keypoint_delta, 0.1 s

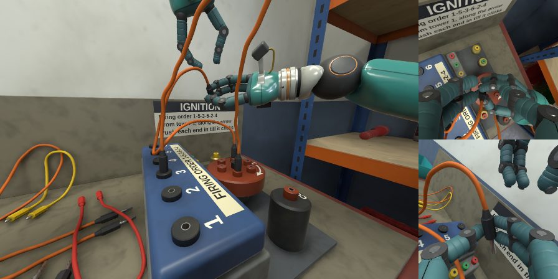R 8 -26 360, -90 9 42, 29 -58 76, 9, tips 0 -12 145, 12 13 146, -12 15 146. L -6 -108 371, 26 91 33, 97 -25 -7, 27, tips 0 23 145, 12 -21 147, -12 -21 147. Base. Head -4 13. Camera 1072, 0 23 97, 100 0 0

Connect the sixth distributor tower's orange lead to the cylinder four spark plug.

R500501500502494507497505493t500507497i500493497m500493498 L500500500505500500496502500t500500500i500500500m500500500
